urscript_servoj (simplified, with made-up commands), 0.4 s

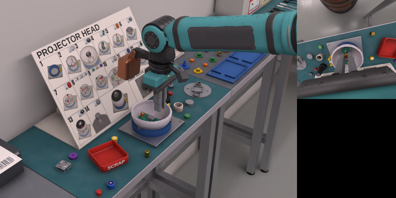R joints -5 -2 109 0 73 -3, 621 51 98, 0 0 -100, -14 99 0, 11. Camera -72 837 803, 57 -61 -55, -73 -69 1
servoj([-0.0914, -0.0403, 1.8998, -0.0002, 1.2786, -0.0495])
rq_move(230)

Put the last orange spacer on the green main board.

servoj([-0.0847, -0.0358, 1.9185, -0.0013, 1.2597, -0.0358])
rq_move(255)
